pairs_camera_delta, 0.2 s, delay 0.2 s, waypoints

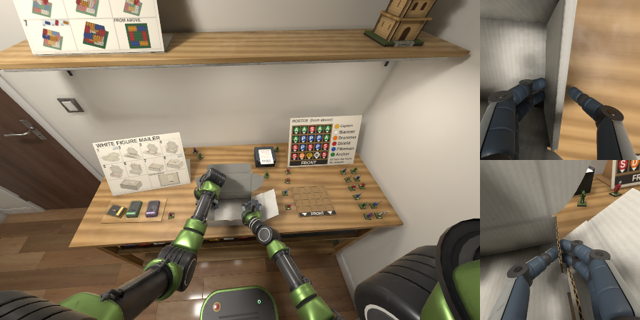R 61 221 931, 8 -34 94, 100 7 -6, 0, tips 0 -7 144, 12 6 146, -12 6 145. L -159 236 932, 8 68 73, -100 8 3, 34, tips 0 21 146, 12 -29 146, -12 -29 147. Base. Head -5 50. Camera 894, 0 -65 -76

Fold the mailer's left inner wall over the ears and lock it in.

R: position x=-3 y=+7 z=+3 rotation rx=+1.0 ry=-0.2 rz=-0.3 thumb thumb_x=+0 thumb_y=+28 thumb_z=-18 index index_x=+0 index_y=-21 index_z=-11 middle middle_x=+0 middle_y=-23 middle_z=-11 | L: position x=-1 y=-1 z=+0 rotation rx=+0.1 ry=+0.0 rz=+0.0 grip=-8 thumb thumb_x=+0 thumb_y=-9 thumb_z=+0 index index_x=+0 index_y=-1 index_z=+1 middle middle_x=+0 middle_y=+2 middle_z=-1 | base forward=+0 left=+0 turn_left=+0.0
